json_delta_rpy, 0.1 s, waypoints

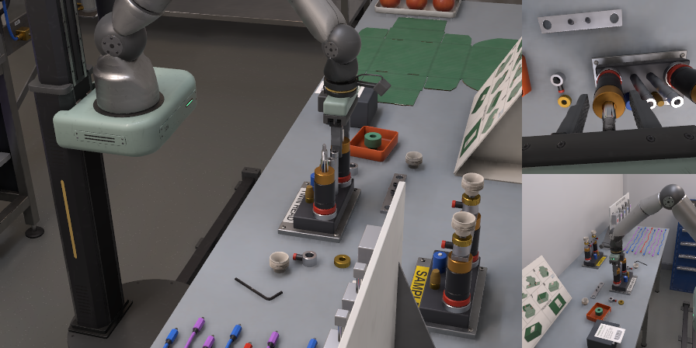R 566 -78 135, 0 0 -100, 0 -100 0, 54. Base. Camera 940 -1644 999, -29 82 -50, 95 31 -4

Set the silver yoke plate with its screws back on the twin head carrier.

{"arm": {"position": {"x": -0.3, "y": 0.3, "z": 58.6}, "rotation": {"roll": 0.1, "pitch": 0.0, "yaw": 0.2}}, "base": {"forward": 0.0, "left": -0.2, "turn_left": 0.0}}
